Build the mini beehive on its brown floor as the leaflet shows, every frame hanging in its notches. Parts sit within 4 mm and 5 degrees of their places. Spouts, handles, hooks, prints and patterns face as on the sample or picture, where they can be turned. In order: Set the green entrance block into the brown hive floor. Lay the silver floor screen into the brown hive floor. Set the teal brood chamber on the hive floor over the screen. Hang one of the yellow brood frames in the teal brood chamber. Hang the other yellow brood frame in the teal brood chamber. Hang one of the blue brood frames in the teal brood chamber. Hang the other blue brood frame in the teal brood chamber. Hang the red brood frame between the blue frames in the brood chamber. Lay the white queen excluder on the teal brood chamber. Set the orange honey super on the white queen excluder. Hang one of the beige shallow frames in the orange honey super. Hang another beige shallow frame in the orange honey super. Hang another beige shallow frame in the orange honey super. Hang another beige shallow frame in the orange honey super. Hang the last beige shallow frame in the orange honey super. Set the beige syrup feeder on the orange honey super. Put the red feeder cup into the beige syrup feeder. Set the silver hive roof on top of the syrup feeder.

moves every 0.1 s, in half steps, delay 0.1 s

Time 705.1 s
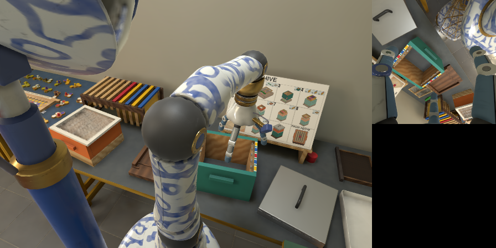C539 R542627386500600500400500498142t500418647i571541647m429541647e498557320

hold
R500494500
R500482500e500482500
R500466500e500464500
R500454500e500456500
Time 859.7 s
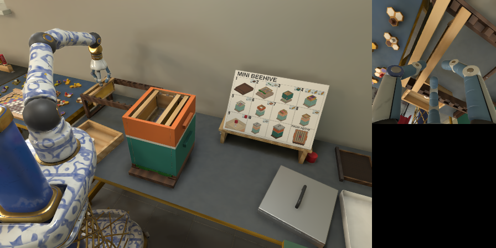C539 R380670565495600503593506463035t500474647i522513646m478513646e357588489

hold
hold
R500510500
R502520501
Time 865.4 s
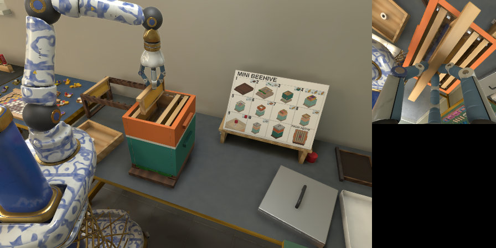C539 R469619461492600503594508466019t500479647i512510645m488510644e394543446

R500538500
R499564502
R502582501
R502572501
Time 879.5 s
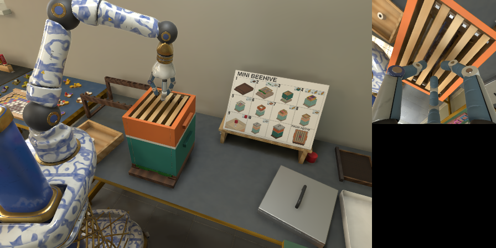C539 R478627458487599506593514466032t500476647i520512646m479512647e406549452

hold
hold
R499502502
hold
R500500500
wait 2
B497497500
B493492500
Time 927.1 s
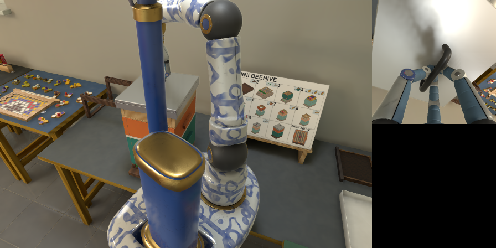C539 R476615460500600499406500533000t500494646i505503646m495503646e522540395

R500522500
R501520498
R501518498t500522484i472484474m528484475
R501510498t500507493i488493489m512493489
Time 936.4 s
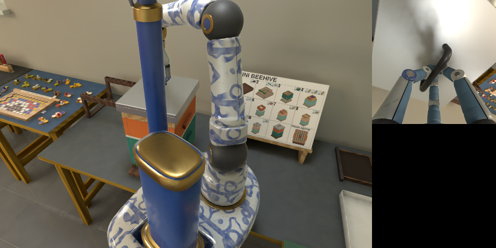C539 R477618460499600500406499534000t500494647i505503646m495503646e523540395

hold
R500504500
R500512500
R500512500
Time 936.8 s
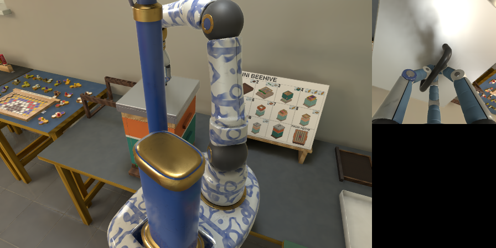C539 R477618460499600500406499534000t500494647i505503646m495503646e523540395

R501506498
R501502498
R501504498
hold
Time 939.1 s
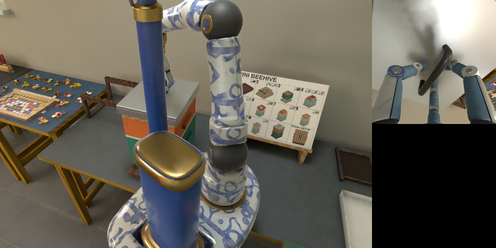C539 R477621460500600500406500533031t500476646i521512647m480512647e523540396

R496452502
R500454500
R512444501
R528432506t500497500i502501500m497502500
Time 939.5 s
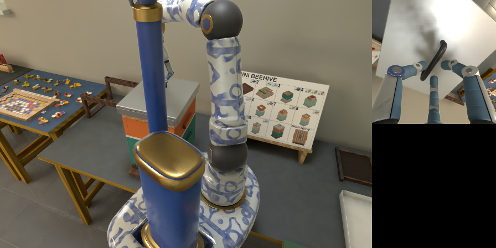C539 R476612461501600500406501533031t500476646i521512647m480512647e523540395

R557440514t500491500i507504500m492505500
R583452520t500486500i512507500m488507500
R596460523t500483500i515509500m485509500
R591464522t500486500i513507500m487507500
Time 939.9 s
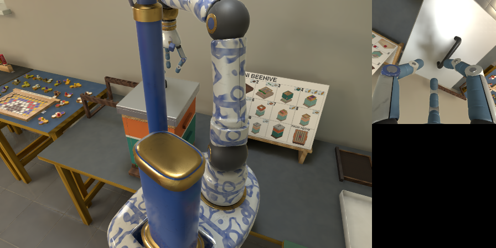C539 R490600464500600500406500533050t500466646i528516647m472516647e526539392

R571472516t500492500
R547482511
R524490505
Ri501501500
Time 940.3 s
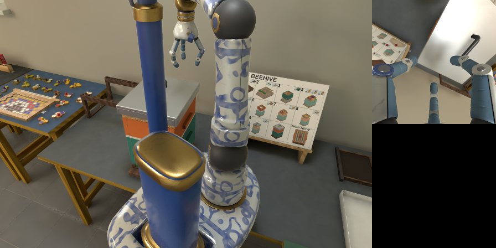C539 R503595467500600500406500533073t500455646i538522647m461522647e528538390

hold
hold
hold
hold
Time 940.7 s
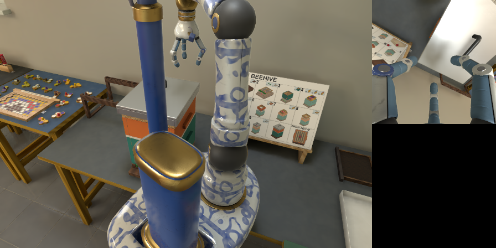C539 R504595467501600500406501533073t500455646i539522647m461522647e529538390

hold
hold
hold
R500500500
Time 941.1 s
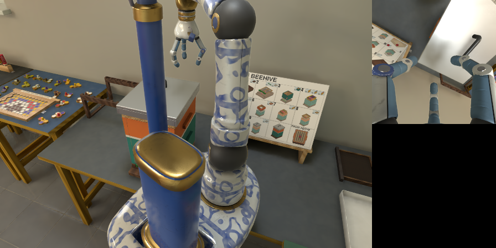C539 R504595467501600500406501533073t500455646i539522647m461522647e528538390

hold
hold
hold
hold
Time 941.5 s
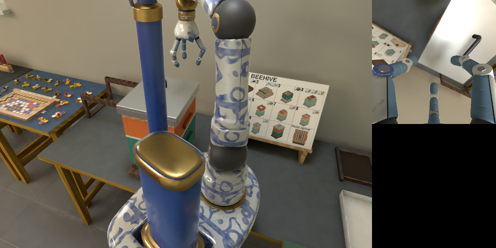C539 R504595467501600500406501533073t500455646i539522647m461522647e529538390

done
